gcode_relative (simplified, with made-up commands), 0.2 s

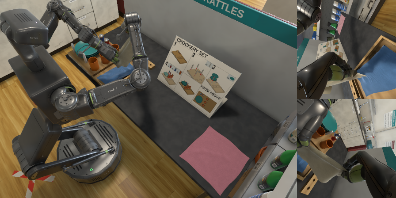R 557 17 1063, 48 2 -87, -6 100 0, 0, tips 15 35 125, 25 50 126, 6 49 126, -10 43 56, -22 41 51. L 411 12 949, 53 4 -84, -7 100 0, 0, tips 14 -39 126, 25 -52 126, 6 -52 127, -10 -43 56, -22 -42 51. Base. Camera 18 -760 1753, 37 44 -82, 76 -65 0

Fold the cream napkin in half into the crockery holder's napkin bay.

T1 G91 G1 X0.1 Y0.0 Z1.1 A0.1 B-0.7 C0.0 S0.0
T2 G91 G1 X2.3 Y-0.3 Z-0.8 A-0.3 B-1.1 C0.0 S0.0
